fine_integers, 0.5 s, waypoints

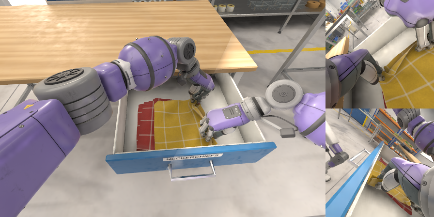R 414 -170 711, 2 21 -98, 1 98 21, 0, tips 15 35 125, 21 48 125, 6 50 126, -13 48 122. L 573 -169 709, 4 10 -99, 1 99 10, 0, tips 15 -34 124, 21 -47 125, 5 -49 127, -13 -47 122. Base. Head -5 52. Camera 199 -6 1151, 61 -5 -79, -9 -100 0
41382,-16956,71109,182,31049,3323,0,1450,3521,12504,2119,4785,12486,593,5019,12643,-1273,4795,12199,57275,-16850,70935,140,31026,1609,0,1473,-3377,12439,2115,-4713,12459,500,-4921,12667,-1278,-4744,12203,0,0,0,-859,9079

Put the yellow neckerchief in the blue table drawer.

41374,-16958,71121,194,31047,3322,2913,1532,2430,12471,2112,6851,12551,430,6843,12544,-1279,6712,12201,57298,-16835,70937,143,31018,1608,2822,1530,-2564,12427,2108,-6860,12533,394,-6851,12541,-1279,-6771,12196,1,-1,0,-888,9065
